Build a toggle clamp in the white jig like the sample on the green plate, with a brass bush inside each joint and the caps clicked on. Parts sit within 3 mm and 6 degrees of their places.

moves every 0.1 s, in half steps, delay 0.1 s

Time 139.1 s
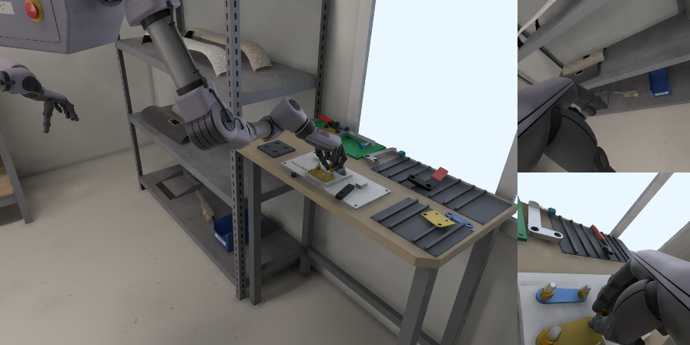C529 R555644517519598497597480484006t514535624i521552624m505559625r488543556l472540551e472587458 L332628564500600500459500409096t515512623i526395624m505394625r484394622l460398603e288560471

R504502499503500520500
R504502499504500518500
R501504499503500514500t500510497i500499500
R500508500
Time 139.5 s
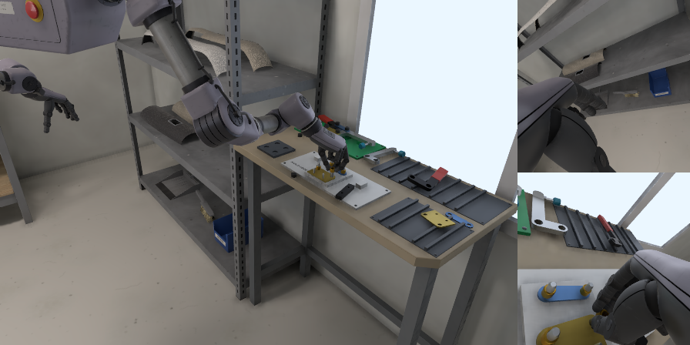C529 R556645517506600499598494483006t514535624i521552625m505559625r488543556l472540551e477584458 L332628564500600500459500409096t515512623i526395624m505394625r484394622l460398603e288560471

R500510500500500503500
R500512500
R499512499t501510497
R499512499
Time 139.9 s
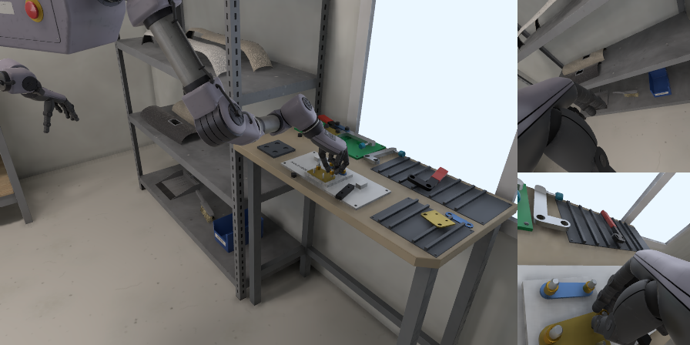C529 R556647517505600499598495483005t514535624i521552625m505559625r488543556l472540551e477585459 L332628564500600500459500409096t515512623i526395624m505394625r484394622l460398603e288560471

R500512500
R500510500
hold
hold
